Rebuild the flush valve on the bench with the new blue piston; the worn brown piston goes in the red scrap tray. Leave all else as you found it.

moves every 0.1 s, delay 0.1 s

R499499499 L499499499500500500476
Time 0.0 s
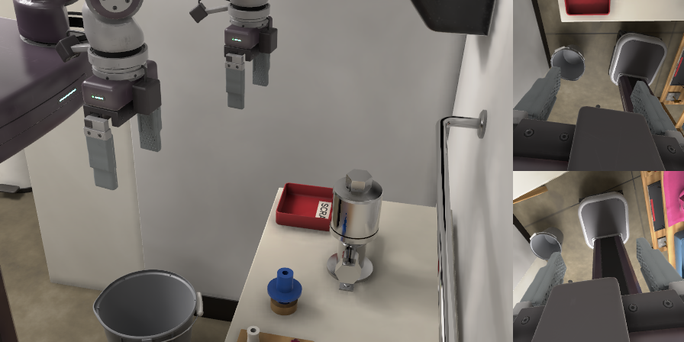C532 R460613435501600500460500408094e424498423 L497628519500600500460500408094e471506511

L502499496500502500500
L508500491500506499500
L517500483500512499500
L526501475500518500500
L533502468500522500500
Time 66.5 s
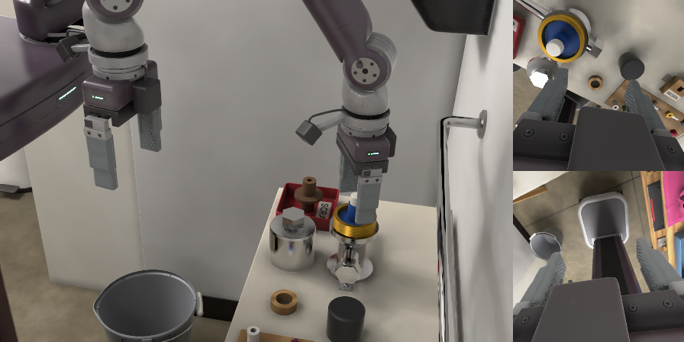C532 R460613435501600500460500408094e423498423 L539646458501600500518500402076e493539474

L491525457
L494537470
L496544484
L498542494
L499535499
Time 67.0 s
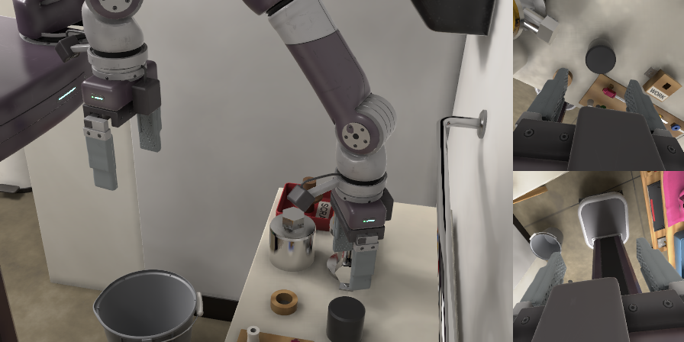C532 R460613435501600500460500408094e423498423 L536661439500600501518501402076e492554461

L499525501
L499516501
L500507500
L499502500
hold
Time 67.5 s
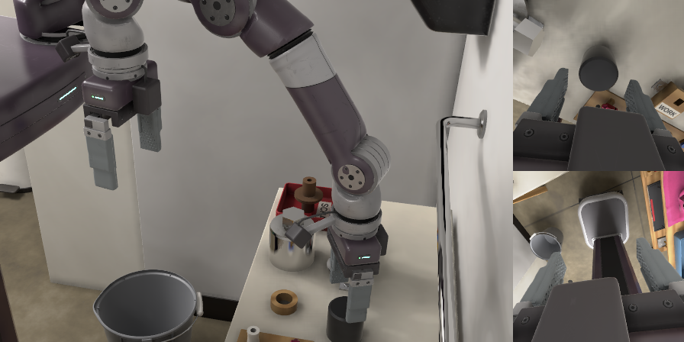C532 R460613435501600500460500408094e423498423 L536674438500600500518500402076e493565461

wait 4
L500499501
hold
hold
hold
L499505499
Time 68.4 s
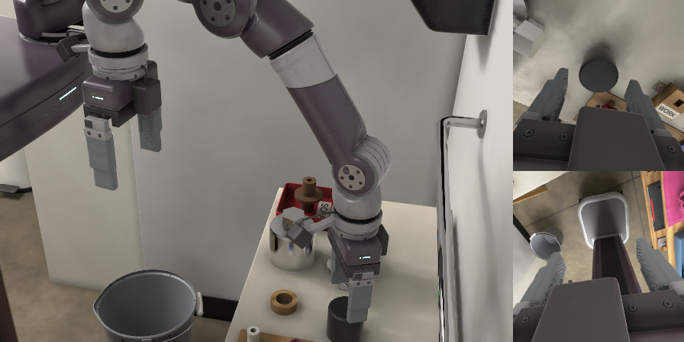C532 R460613435501600500460500408094e423498423 L536674438500600500518500402076e493566461

L499511499
L499516500
L499518501
L499516500500500500500
L499510500
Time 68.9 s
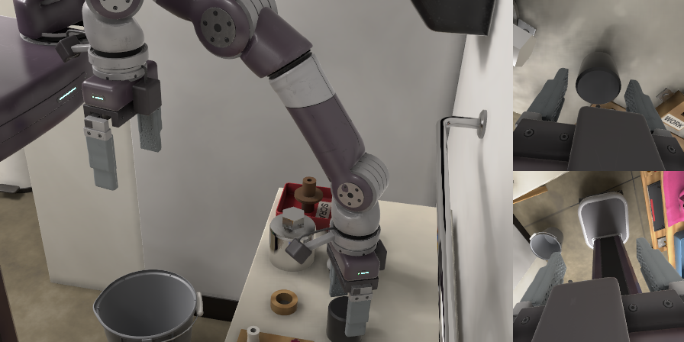C532 R460613435501600500460500408094e423498423 L536681438500600500518500402076e493572461

L499505500
hold
hold
L498499500500500500475
hold
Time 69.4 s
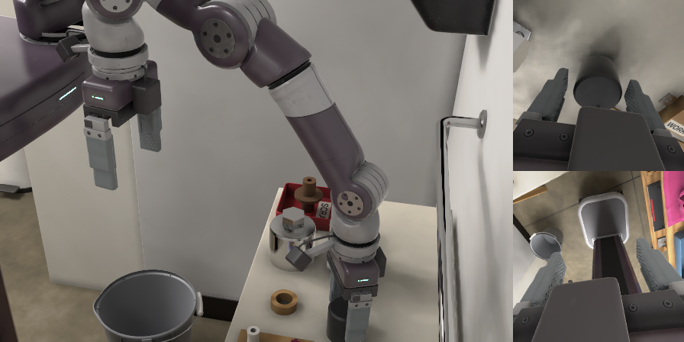C532 R460613435501600500460500408094e423498423 L536684438500600500518500402076e493576461

hold
hold
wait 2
L499491500
L499482500
L499470500
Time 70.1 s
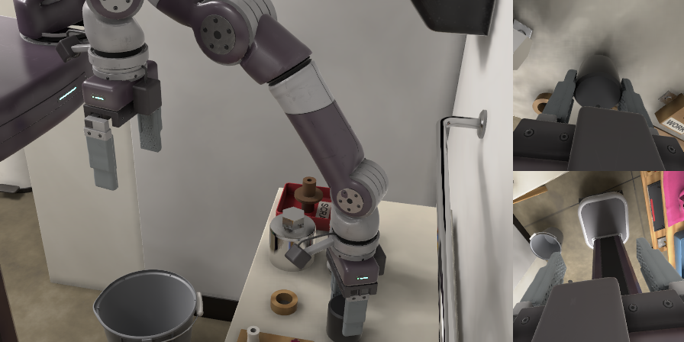C532 R460613435501600500460500408094e423498423 L536681438500600500518500402055e493575461

L499461500
L499454500
L499449501
L500448506
L501449512
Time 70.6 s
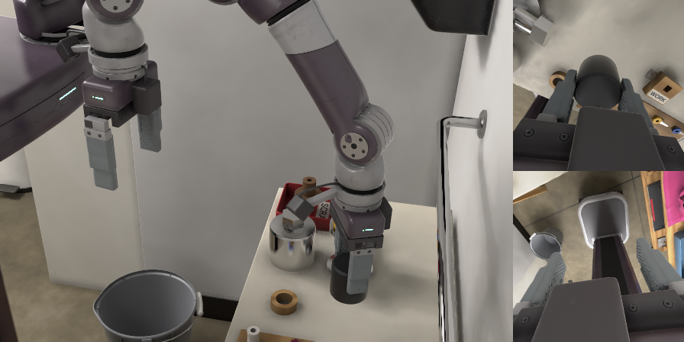C532 R460613435501600500460500408094e423498423 L536659439501600500517500402055e492555461

L502455522
L505463533
L507476543
L508488548
L508496549
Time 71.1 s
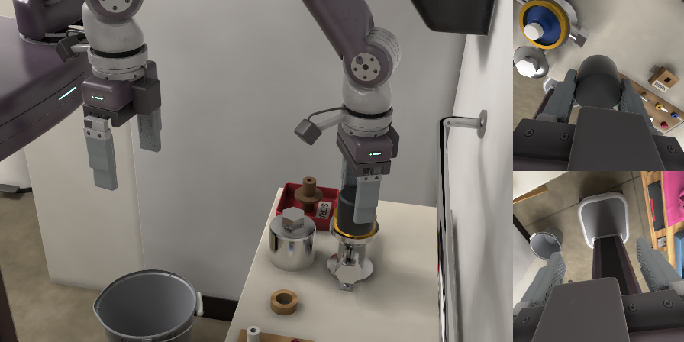C532 R460613435501600500460500408094e423498423 L538641455500600499518499402055e491536471

L507498547
L506500540
L505502532
L503504521
L501505512
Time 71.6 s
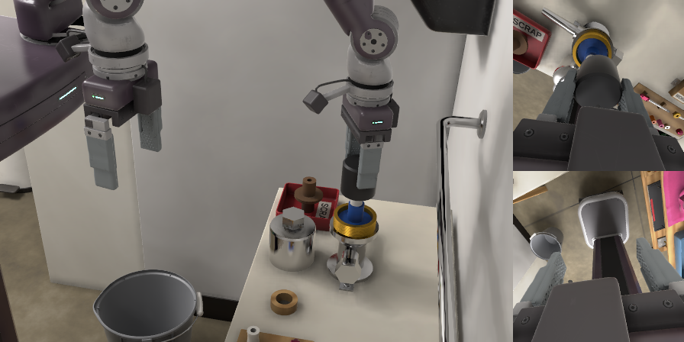C532 R460613435501600500460500408094e423498423 L542642476500600500518500402055e494535485

L499503505
hold
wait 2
L499499500
L499503500
L499509499
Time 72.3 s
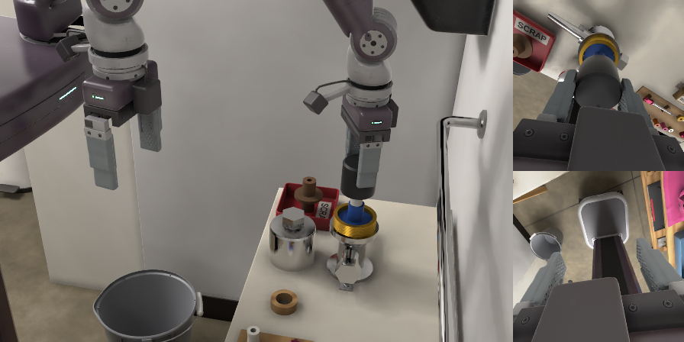C532 R460613435501600500460500408094e423498423 L542643478500600500518500402055e495535486

L499516499
L500521499500500499500
L499521500
L498517500
L498512500
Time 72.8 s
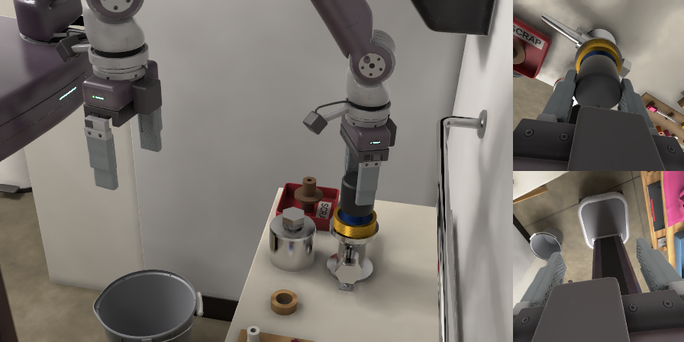C532 R460613435501600500460500408094e423498423 L543652478500600500518500402055e497542485

L499509500
L499506499
hold
hold
hold
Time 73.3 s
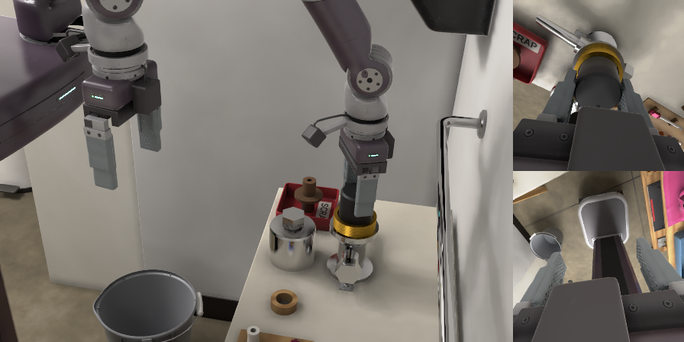C532 R460613435501600500460500408094e423498423 L543657478500600500517500402055e498546485

L499501500500500500517
hold
L498500500
hold
L498495499
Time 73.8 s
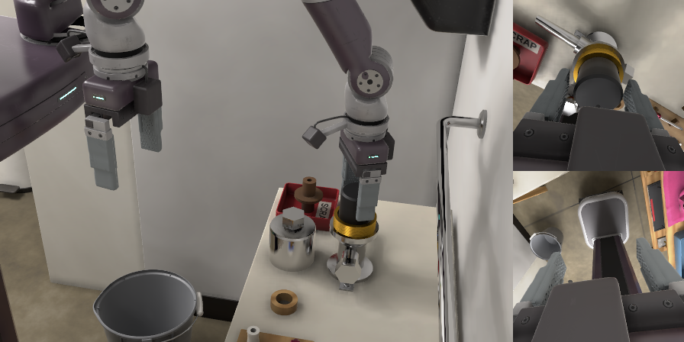C532 R461613435501600500460500408094e423499423 L543657478500600500517500402072e498547485

L499490499
L499483500
L498476500500499500500
L489477502500493500500
L475485506500484500500
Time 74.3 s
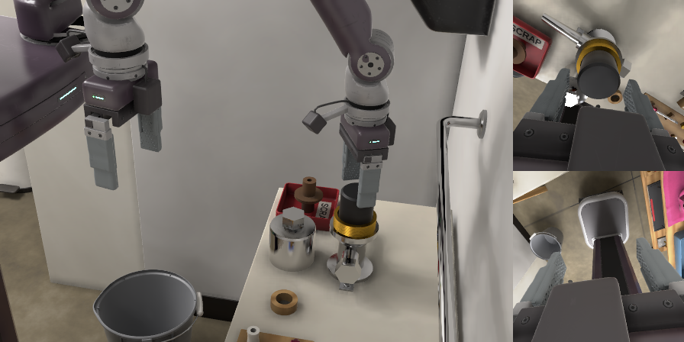C532 R460613435501600500460500408094e423498423 L542650478501600500519500402072e497541485

L464492510500476500484
L459496512500469501500
L460502512500465501500
L463509511500464501500
L471517508500465500500
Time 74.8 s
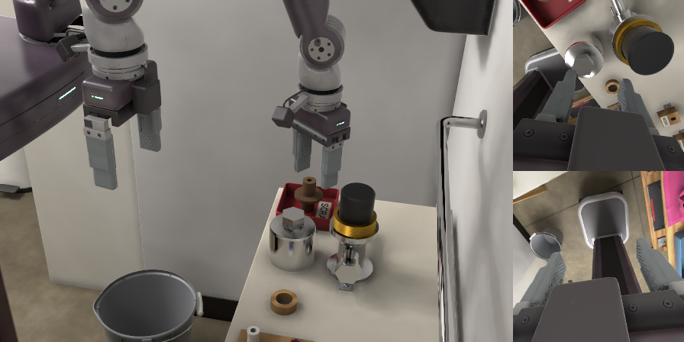C532 R460613435501600500460500408094e424498423 L523648483500600500566500425056e490530488

L483525504500465500500
L492527501500464500500
L496524500500465501500
L499518500500470500500
L499512500500478499500
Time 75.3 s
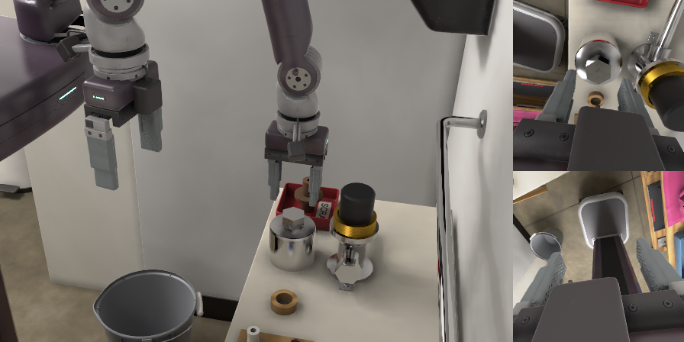C532 R461613435501600500460500408094e424499423 L517661485499600500598501480056e492537488

L498506500500487499500
hold
L499500499500499500500
L499499499
hold
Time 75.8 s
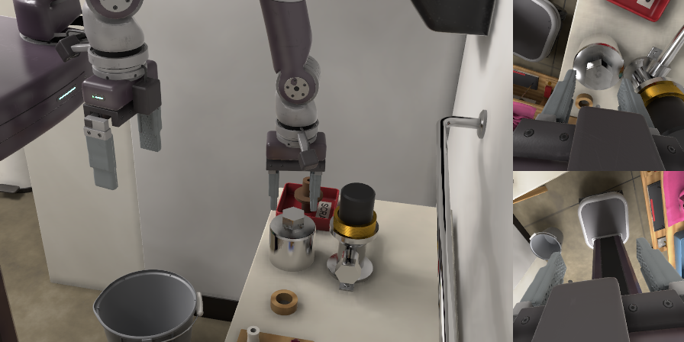C532 R460613435501600500460500408094e423498423 L517664485500600500600500496056e493541488

hold
L499508500500502500500
L499516500500503500500
L499518500
L499515499
L499509499
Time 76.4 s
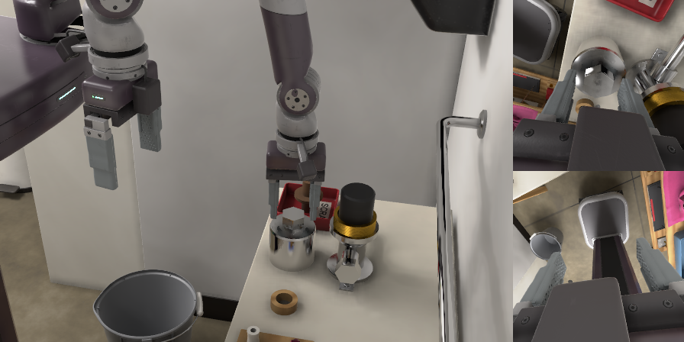C532 R460613435501600500460500408094e424498423 L517670485500600500600500494056e495547488

L499502500
hold
L498498500500500500460
L499499499500500500460
L499499499500500500461
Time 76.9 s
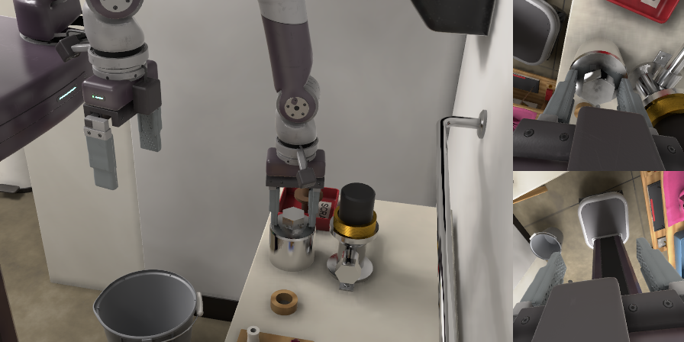C532 R460613435501600500460500408094e423498423 L517672485500600500600500494039e495548488

hold
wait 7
L499494500
L499489500
L499482499500499499500
L499475499500496499500
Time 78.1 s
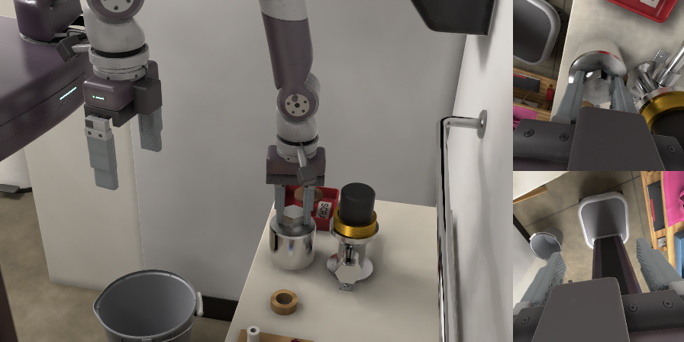C532 R460613435501600500460500408094e424499423 L517670485500600500600500494036e495546488

L498469500500492500500
L499465500500488501500
L499462499500485500500
L499460499500483500500
L499460499500482500500
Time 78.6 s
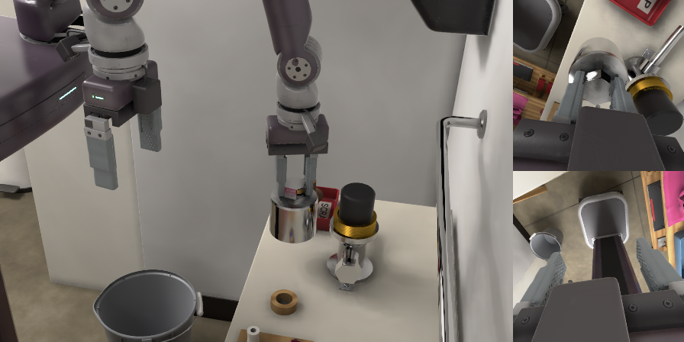C532 R460613435501600500460500408094e423498423 L517654485500600500599500511036e489532489

L500460499500481500500
L503461498500482500500
L508462497500482500500
L516467494500482500500
L524473492500482500500
